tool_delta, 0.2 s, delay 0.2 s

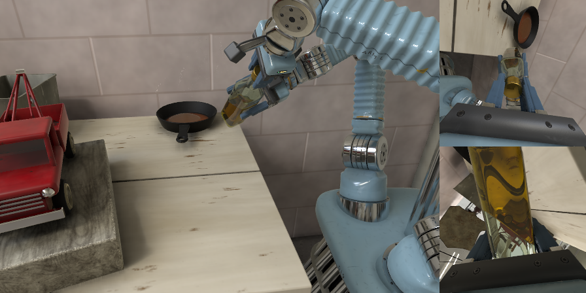R 45 257 730, -89 40 -20, 44 73 -52, 66. L 80 160 628, -17 64 75, -19 -76 62, 31. Camera 1132, -1 47 88, 100 1 0

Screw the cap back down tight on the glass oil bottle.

R499501499497500499490 L500500501500500503522
